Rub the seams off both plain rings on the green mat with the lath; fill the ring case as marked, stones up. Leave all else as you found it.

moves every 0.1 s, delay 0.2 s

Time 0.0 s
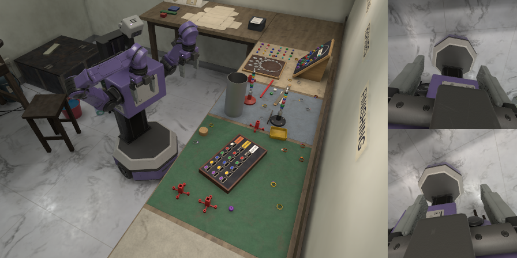C545 R440685498500600500434500425094e365669493 L493682545500600500434500425094e490662621

hold
R500499500 L500499500
R500497500e500497500 L500497500e500497500
R500493500e500493500 L500493500e500493500
R500488500e500488500 L500488500e500488500
R500484500e500484500 L500484500e500484500
R500480500e500480500 L500480500e500480500
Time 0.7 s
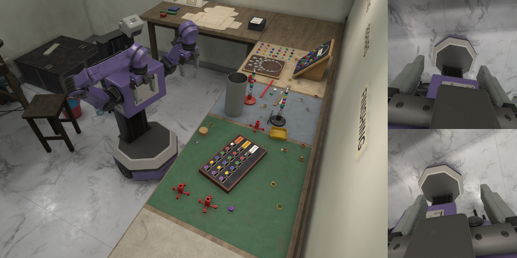C545 R440684498500600500434500425094e365668493 L493681545500600500434500425094e490662621

R500477500e500477500 L500477500e500477500
R500473501e500474501 L500473500e499474500
R500469501e501471503 L499469501e497472499
R500468500e501470504 L499468501e497471499
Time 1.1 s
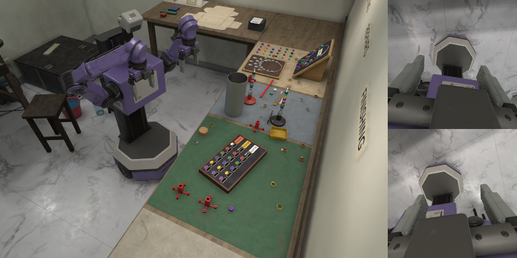C545 R440677498500600500434500425094e365662493 L493674545500600500434500425094e490656621

R500469500e500471503 L500469500e498472499
R500472500e500473500 L501472500e499473499
R500474500e500474499 L501474500e500473500
R500474500e500474499 L500474500e500473500
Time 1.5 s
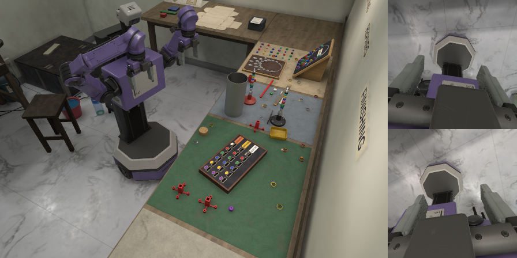C545 R440667498500600500434500425094e366652494 L493664545500600500434500425094e489646621

R500473500e500473500 L500473500e500473500
R500472500e500473501 L499472500e500473500
R500473500e500473500 L500473500e501473500
R500473500e500473500 L500473500e500473500
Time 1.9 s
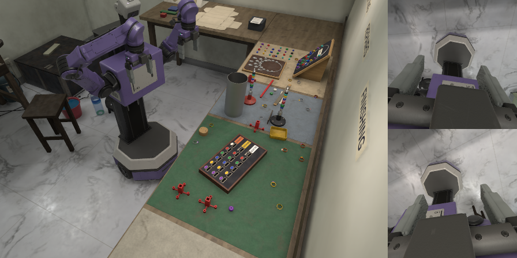C545 R440658498500600500434500425094e366643494 L493655545500600500434500425094e489637620

R500474500e499473499 L500474500e501473500
R500472500e500473500 L500472500e500472500
R499473500e500473500 L500473500e500472500
R499473500e500473500 L500473500e500473500
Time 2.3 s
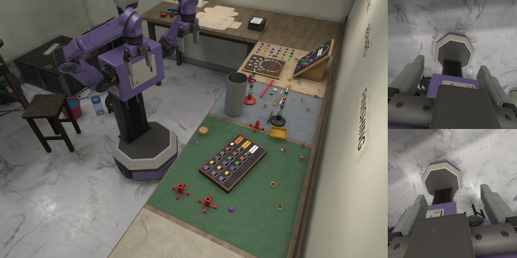C545 R440649498500600500434500425094e366634494 L493646545500600500434500425094e489628620

R500474500e500474499 L500474500e501474501
R500472500e500473500 L500472500e500473500
R500473500e500473500 L500472500e500473500
R500473501e500473500 L500473501e500473500
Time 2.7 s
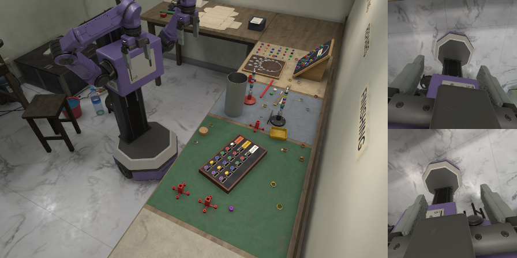C545 R440640498500600500434500425094e366625494 L493637545500600500434500425094e489619620

R500474501e500473500 L500474501e500473501
R500474500e500473500 L500474500e501473501
R500473500e500472500 L500473500e500473500
R500473500e500473500 L500473500e500473500
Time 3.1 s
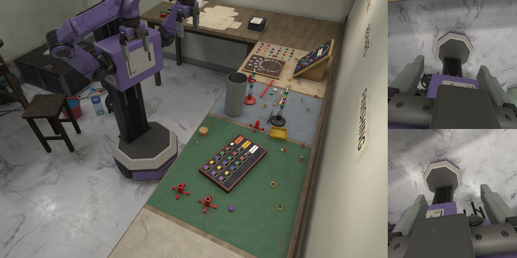C545 R440631498500600500434500425094e366616494 L493628545500600500434500425094e489610620

R500472500e500473501 L500472500e499473500
R500473500e500473500 L500473500e500473500
R500472500e500473500 L500472500e500473500
R500473500e500473499 L500474500e501473500
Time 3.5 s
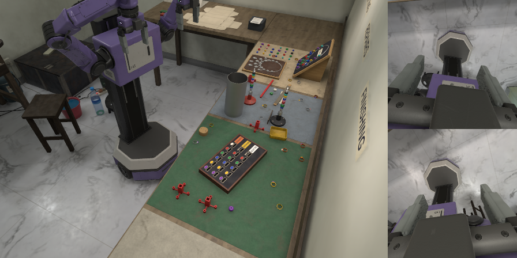C545 R440622498500600500434500425094e366607494 L493619545500600500434500425094e489601621

R500473500e500473499 L500473500e501473500
R500472500e500472500 L500472500e500472500
R500472500e500472500 L500472500e500472500
R500472500e500472500 L500472500e499472500
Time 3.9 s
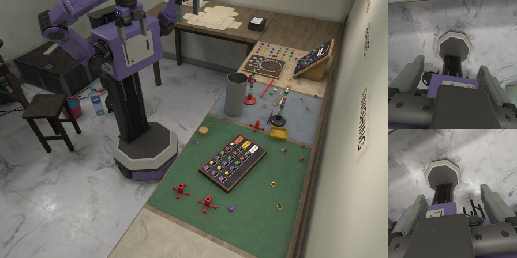C545 R440613498500600500434500425094e366598494 L493610545500600500434500425094e489592620

R500472501e500472500 L500472501e500472500
R500473500e500473500 L500472500e500472500
R500472500e500473500 L500472500e500473500
R500473500e500473500 L500473500e500473500
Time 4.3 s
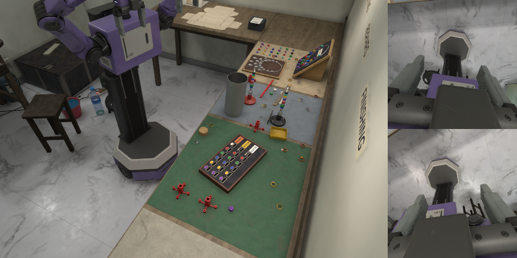C545 R440604498500600500434500425094e366589494 L493600545500600500434500425094e489583620

R500473500e500473500 L499474500e501473500
R500474500e500473499 L499474500e501473501
R500476500e499474498 L500476500e503474501
R500479500e499476495 L500478500e504475502
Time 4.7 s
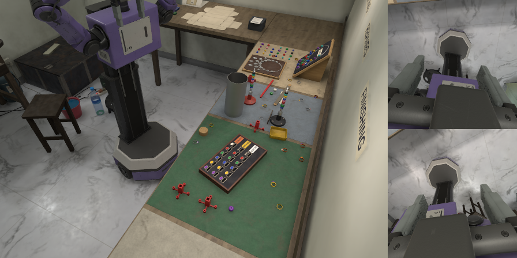C545 R440595498500600500434500425094e366579494 L493592545500600500434500425094e489574620

R500482500e499481496 L500482500e504479502
R500486500e499486498 L500486500e502484502
R500491500e500491500 L500491500e500491501
hold
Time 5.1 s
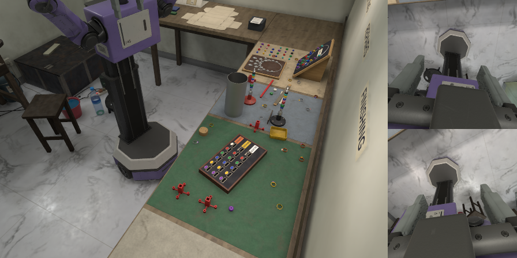C545 R440588498500600500434500425094e365571493 L493585545500600500434500425094e490565621

hold
hold
hold
B501500498
B504500491
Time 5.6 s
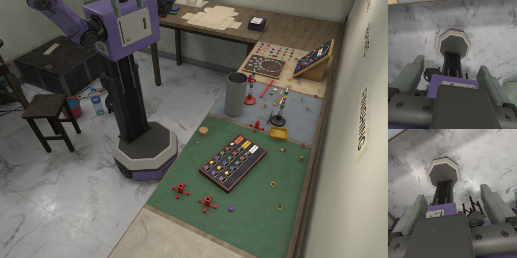C545 R440586498500600500434500425094e365569493 L493583545500600500434500425094e490563621

R500499500 B508500482
B513500473
R500500498 B517499465
B521499457
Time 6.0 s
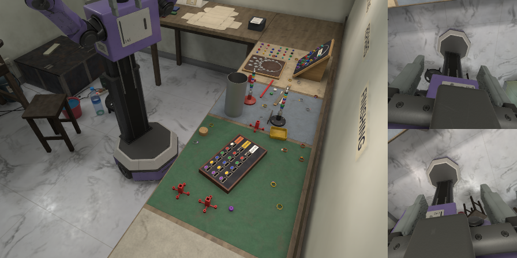C545 R438586496500600500432500427094e364569493 L493583541500600500431500427094e492563618

R499500498 B524499451
R499500499 L499500499 B527499445
B530498437
B533498431
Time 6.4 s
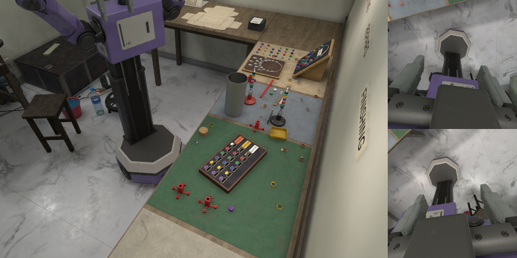C545 R431586484500600500422500437094e358569492 L491583521500600500422500437094e500563600

B535498428
B537497425
R499500499 L499500499 B538497420
B539497420
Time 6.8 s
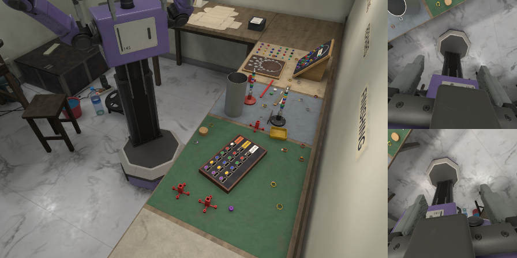C545 R417586470500600500411500455094e347569493 L484583493500600500411500455094e509563570

L498499500 B539497420
B540497418
B539497419
B538497421
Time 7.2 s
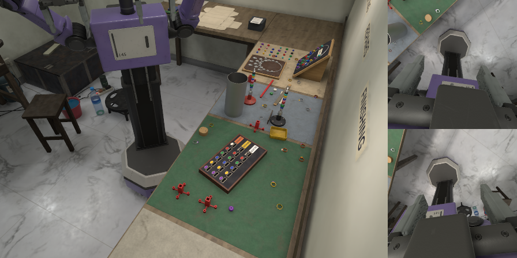C545 R397586457500600500402500478094e335569496 L467583463500600500402500478094e510563531

B537497423
B536497427
B533497432
B530498438
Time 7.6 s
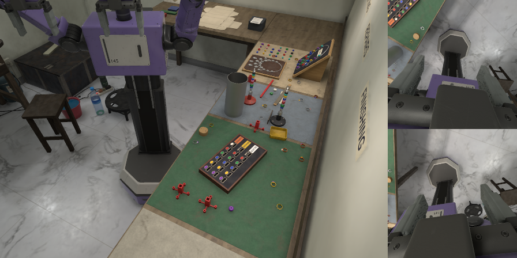C545 R374586449500600500400500502094e324569503 L444583439500600500400500502094e502563494

B528498445
B525498450
B521498457
L501500501 B517499465
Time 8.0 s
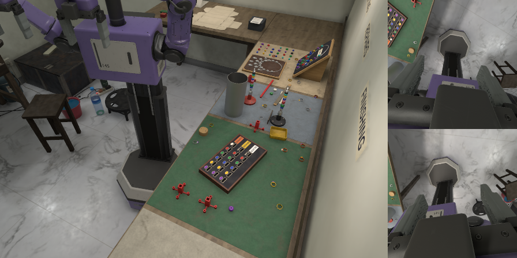C545 R356586447500600500402500520094e316569510 L423583424500600500402500521094e490563467

B513499473
R502499501 B509499480
B505499488
L503499501 B502499497
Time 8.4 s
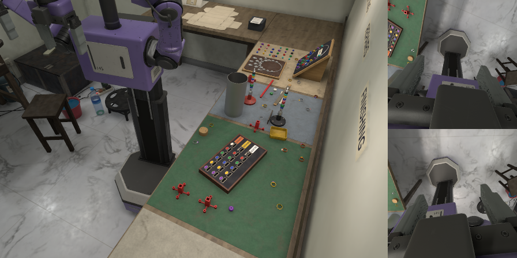C545 R346586447500600500405500530094e313569514 L411583418500600500405500530094e480563452

R502500501 B502499505
B505499512
R501500499 B509499521
B512499530
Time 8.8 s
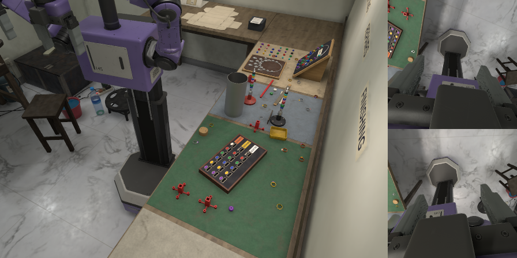C545 R346586447500600500405500530094e312569514 L411583417500600500405500530094e479563450

B515500539
B518500546
R502500499 B521500553
L502500500 B523500560
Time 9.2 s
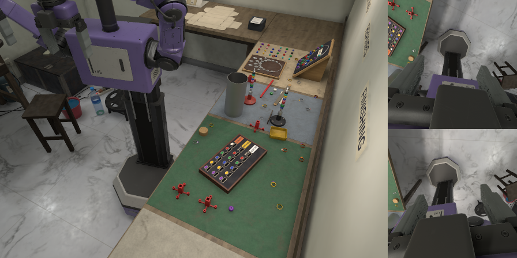C545 R351586435500600500402500522094e312569501 L418583411500600500402500522094e483563450

B525501568
R501500499 B528501574
B530502579
B531502584
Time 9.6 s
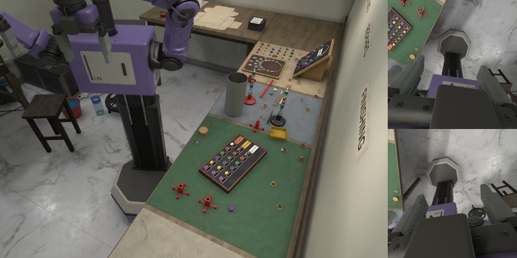C545 R364586415500600500400500506094e314569475 L434583402500600500400500506094e491563451

R502500499 L502500500 B533503587
B534503589
B535504590
B535504590
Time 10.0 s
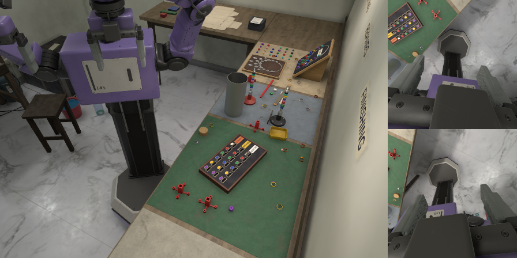C545 R388586391500600500401500483094e324569439 L458583395500600500401500483094e503563455

B536504589
B536504588
B535504587
B535504584
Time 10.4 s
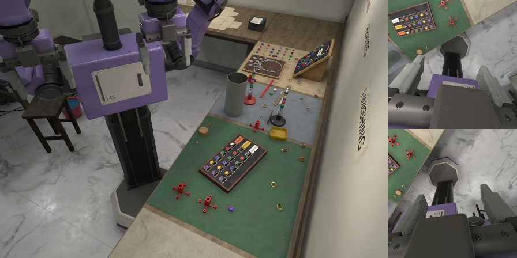C545 R419586372500600500409500458094e346569403 L487583394500600500409500458094e514563464

B534504580
B533504576
B531504572
B529503566
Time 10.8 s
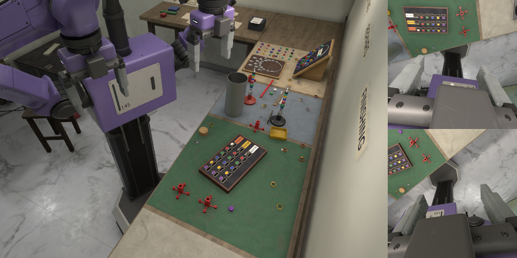C545 R454586362500600500423500436094e376569373 L514583400500600500423500437094e523563475

B527503561
B525503556
B522503551
R499499501 L499500500 B519502544
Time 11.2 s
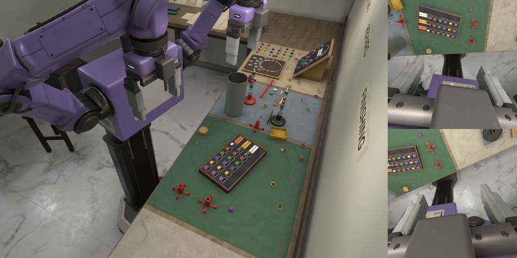C545 R484586360500600500437500422094e406569354 L535583410500600500437500422094e528563485

B517502539
B514502533
R498500500 B511502527
B508502520
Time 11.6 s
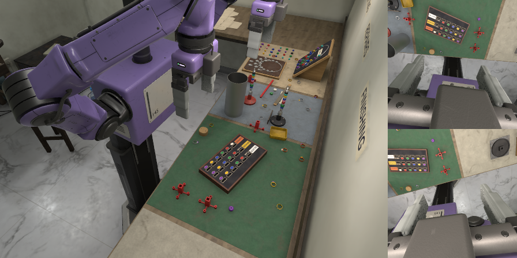C545 R503586363500600500448500414094e428569345 L547583418500600500448500414094e530563492

B505502513
R498499500 L498499499
L498499499
hold
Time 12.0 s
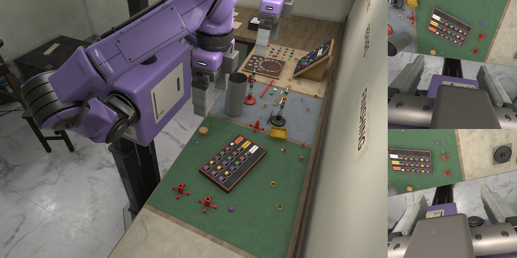C545 R510586364500600500453500412094e438569342 L551583421500600500452500412094e531563495

R499500500
hold
hold
hold
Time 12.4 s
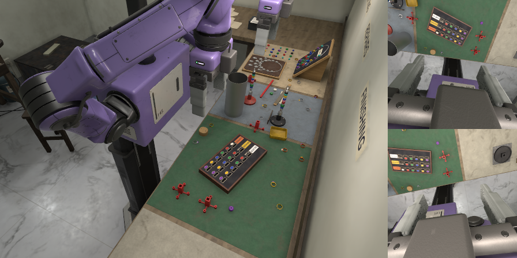C545 R509586364500600500453500412094e438569343 L550583421500600500452500412094e531563495

hold
hold
R499502500 L501502502500499500500 B500500500
R500505500 L504506506500498500500
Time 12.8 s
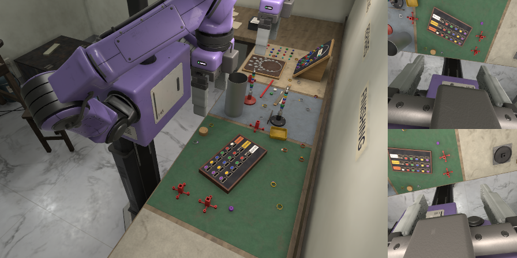C545 R510586364500600500453500412094e438569342 L551583422500600500453500412094e531563495

R501513500 L510517516500495500500
R501522500 L516528527500491500500
R502533499 L523542540500487500500e519519548
R502541499 L527551549500483500500e521526556
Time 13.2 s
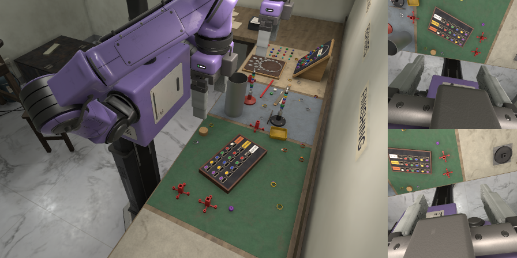C545 R510589364500600500453500412094e438570341 L553586424500600500456500410094e532564498

R502546499 L531557555500481500500e520532560
R502548499 L532560557500481500500e516536559
R501548498 L532561557500481500500e512540556
R501548498 L531561556500481500500e508543552
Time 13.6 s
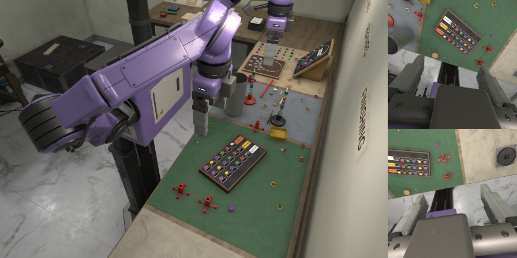C545 R510602363500600500453500412094e438576335 L562603440500600500474500403094e538571515

R501548498 L531560556501481500500e505546549
R501548498500500500460 L531560557501480500460
R501548498500500500460e501525484 L532560557501480500460
R501548498500500500460e502525486 L532561557500480500466
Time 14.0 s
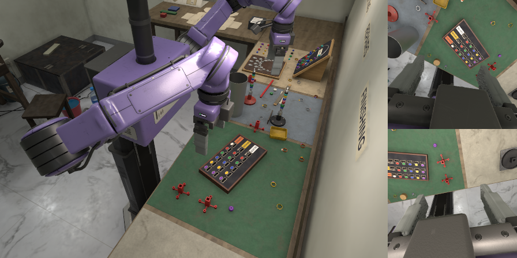C545 R511618363500600500453500412094e438584328 L573623459500600500496500400093e542585533

R501549498500500500466e502524487 L532561557500481500500
R501549498e501522489 L532561557501481500500
R501548498e501521490 L532560557501481500500
R501548499e502521491 L532560558501480500500
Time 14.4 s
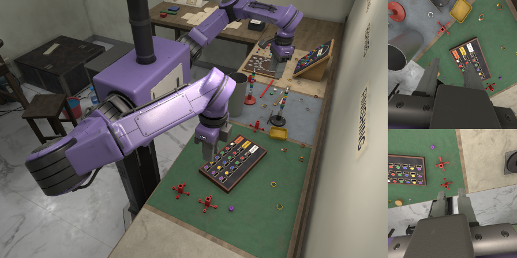C545 R511635362500600500453500412021e438592324 L584643478500600499518499402045e541603547

R501548498e502522491 L532560558501480500500
R501548498 L532561558501480500500
R501548498 L533561558501480500500
R501549498 L533561559501480500500
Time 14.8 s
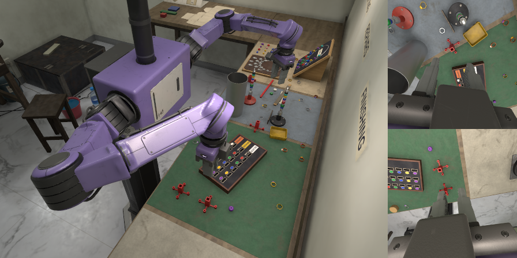C545 R512651361500600500453500412021e439599320 L594664496499600499540499408045e536619555

R502549498 L533560559501480499500
R501549498 L534560559501480499500
R501548498e505521495 L534560559501481499500
R501548498 L534559559501481499500
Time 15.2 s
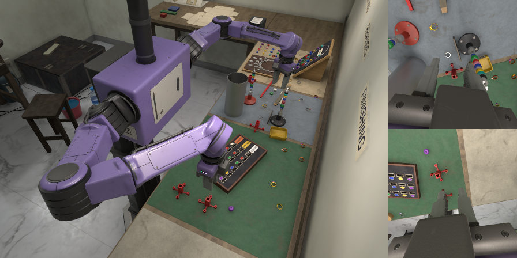C545 R512667361500600500453500412021e440605318 L605684515499600499560500420045e533627558

R502548498 L532555556501482499500
R502548498 L530549550501484498500
R501548498 L524539539501487498500
R501547498e508520498 L518531526501491498500
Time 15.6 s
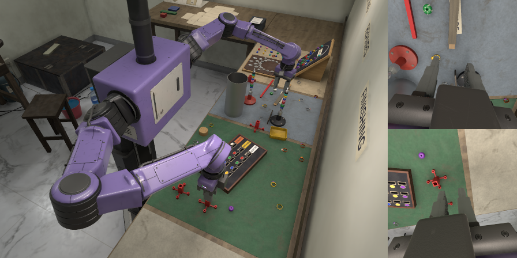C545 R513683360500600500453500412021e442612317 L615704533498600499575501434045e538623554

R500542498 L511526514
R500535499 L506523505
R500525499 L503518501
R500515500 L501513500
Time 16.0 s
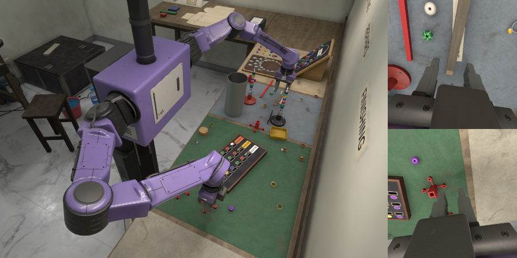C545 R513699360499600500453500412021e446617317 L620715542499600500582501442045e546621547

R500507500
hold
hold
L500500500
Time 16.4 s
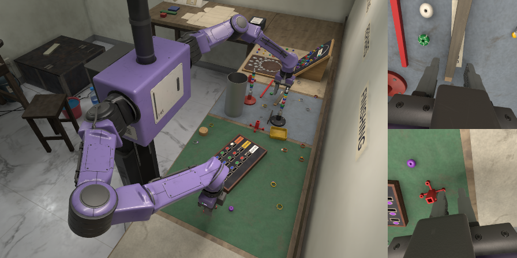C545 R513704359500600500453500412021e447620317 L621720542500600500582500442045e548622545

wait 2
L500501499
L499504498
L499509497
R500500500 L499514497501500499500
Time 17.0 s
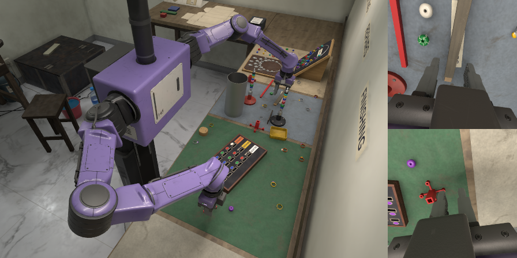C545 R513704359500600500453500412021e447620317 L621720542500600500582500442045e548622544

L500518498
L499520499
L500516500500500500500
L500511500
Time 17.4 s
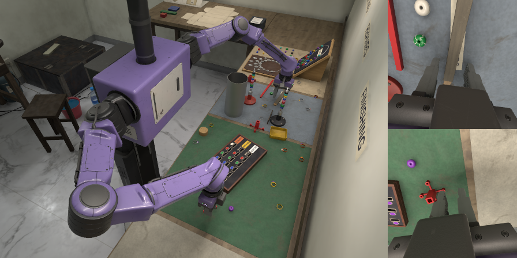C545 R513704359500600500453500412021e447620317 L620725541500600501582500442045e550623543

L500506500
hold
hold
hold
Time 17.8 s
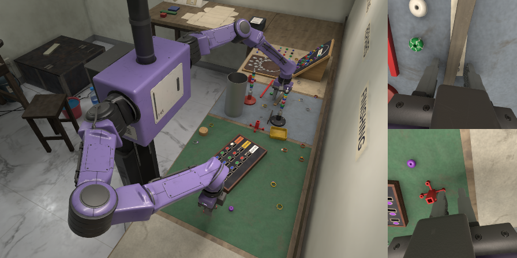C545 R513704359500600500453500412021e447620317 L620728541500600501582500442045e551625541

L500500499500500500460
L500500499500500500460
L500500500500500500470
hold
hold
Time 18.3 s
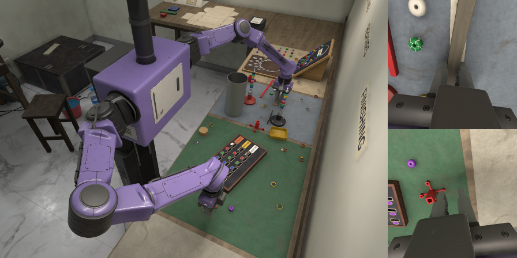C545 R513704359500600500453500412021e447620317 L620728541500600500582500442019e551625541

hold
R503500501500499500500 L500498500
R509501502500498500500 L500494500
R524503506500495500500 L500483500
R540506509500491500517e540503510 L500471500e487492515
R558508514500487500500e554507517 L500460500
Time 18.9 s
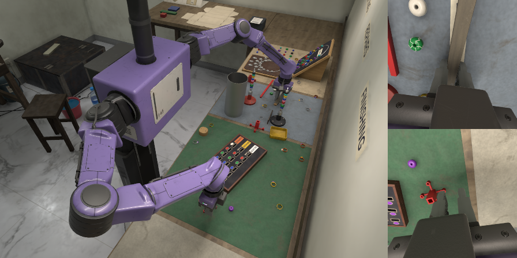C545 R514704360500600500454500411021e448620317 L620728541500600500582500442018e551625541

R571510518500484500500e564510526 L500455500
R580510521500482499500e568514534 L500458500
R584511522500481499500e567517541 L500466500
R585511523501481499500e564521549 L500478500
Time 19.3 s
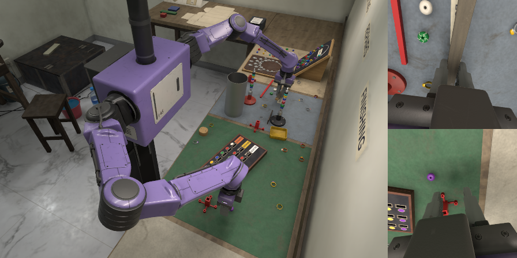C545 R531706363499600500465499406038e465621322 L620716541501600500582499442018e546622547

R584511522501481499500e560527556 L499489500
R580510521500482499500
R571510518500484498500
R553511515500488498500
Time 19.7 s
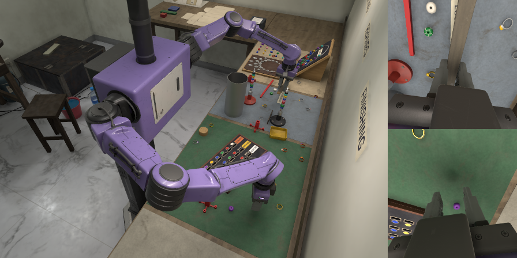C545 R559710370499600500486500401038e487628337 L620707541501600500582500442018e543621550

R536513510500492498500 L500499500
R519517504
R509520501
R503519499
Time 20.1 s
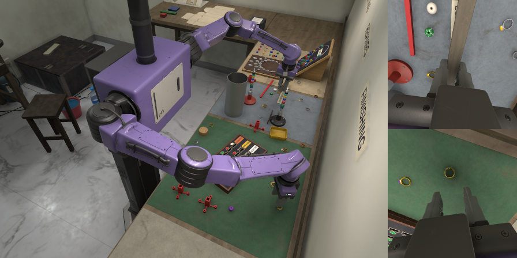C545 R578714375499600501501501400038e500636356 L620708541500600500582500442018e543621550

R501514499
hold
hold
hold
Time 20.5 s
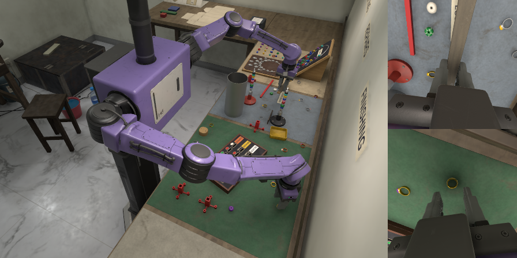C545 R581720376500600500503500400038e502640362 L620707541500600500582500442018e543621550

hold
R499502499500500500491
R499505499
R499511499
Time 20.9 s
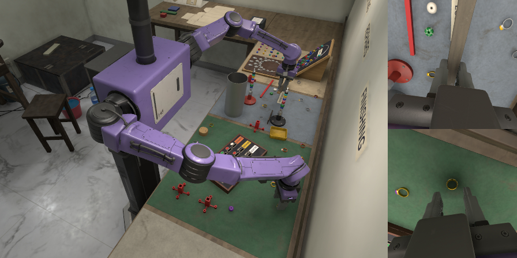C545 R581721375500600500503500400033e502640362 L620707541500600500582500442018e543621550

R499516499
R499519500
R499519500
R500514500
